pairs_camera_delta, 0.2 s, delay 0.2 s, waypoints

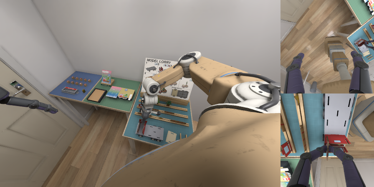R 23 189 654, -11 69 72, -23 69 -69, 0, tips 0 -7 145, 0 7 146. L -344 86 273, 0 67 74, 81 -44 39, 126, tips 0 75 146, 0 -74 147. Base. Head -36 48. Camera 1568, 0 -67 -75

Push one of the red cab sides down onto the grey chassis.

R: position x=+0 y=-1 z=-1 rotation rx=-0.2 ry=+0.8 rz=+0.0 thumb thumb_x=+0 thumb_y=+12 thumb_z=-6 index index_x=+0 index_y=-19 index_z=-10 | L: position x=+0 y=+0 z=+0 rotation rx=+0.1 ry=+0.0 rz=+0.0 | base forward=+0 left=+0 turn_left=+0.0 | head pan=+0.1 tilt=+0.0
